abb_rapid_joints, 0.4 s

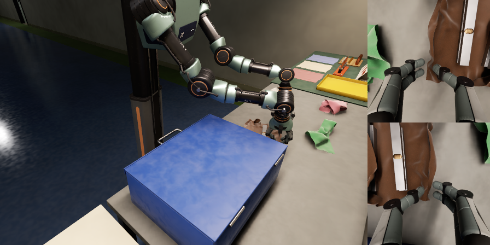R joints 29 -9 58 11 -79 2, 597 -81 873, 13 32 -94, 99 -2 13, 16, tips 0 -17 145, 12 16 146, -12 16 146. L joints 34 -9 52 9 -77 3, 615 82 875, 13 -29 -95, -99 -2 -13, 16, tips 0 17 145, 12 -16 146, -12 -16 146. Torso joints 849. Base. Camera 468 -963 1458, -29 79 -54, 94 35 0
T_ROB_R: MoveAbsJ [29.5,-9.0,57.9,10.8,-78.8,2.5], vmax, fine, tool0;
T_ROB_R: g_MoveTo 16.2;
T_ROB_R: Set_thumb [0.0,-17.4,145.4];
T_ROB_R: Set_index [11.5,15.9,146.3];
T_ROB_R: Set_middle [-11.5,15.9,146.4];
T_ROB_L: MoveAbsJ [33.6,-9.4,52.0,8.7,-76.6,3.0], vmax, fine, tool0;
T_ROB_L: g_MoveTo 16.0;
T_ROB_L: Set_thumb [0.0,17.0,145.4];
T_ROB_L: Set_index [11.5,-16.0,146.4];
T_ROB_L: Set_middle [-11.5,-16.2,146.4];
Set_torso [848.7];
Set_base [0.0,0.0,0.0];

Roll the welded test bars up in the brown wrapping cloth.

T_ROB_R: MoveAbsJ [29.7,-9.4,57.7,10.4,-79.9,3.1], vmax, fine, tool0;
T_ROB_R: g_MoveTo 7.6;
T_ROB_R: Set_thumb [0.0,-12.4,145.4];
T_ROB_R: Set_index [11.5,11.9,146.3];
T_ROB_R: Set_middle [-11.5,10.9,146.4];
T_ROB_L: MoveAbsJ [33.6,-9.5,52.1,9.0,-77.9,3.4], vmax, fine, tool0;
T_ROB_L: g_MoveTo 7.5;
T_ROB_L: Set_thumb [0.0,12.0,145.4];
T_ROB_L: Set_index [11.5,-12.0,146.4];
T_ROB_L: Set_middle [-11.5,-11.2,146.4];
Set_base [-0.1,0.0,0.0];
